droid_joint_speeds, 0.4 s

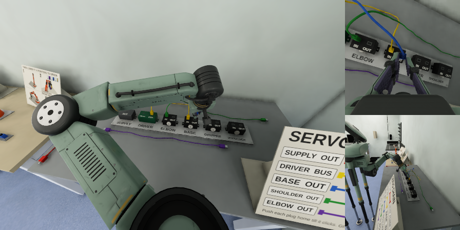R joints -63 104 65 135 -89 -87 -93, 645 -54 131, 50 -4 -87, 25 -95 18, 15. Torso joints 618. Base. Camera 237 10 501, 71 9 -70, 12 -99 0

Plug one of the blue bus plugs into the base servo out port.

[0.09, 0.01, 0.26, 0.02, 0.23, 0.05, 0.26, 0.95, 0.000, 0.000, 0.000, 0.000]
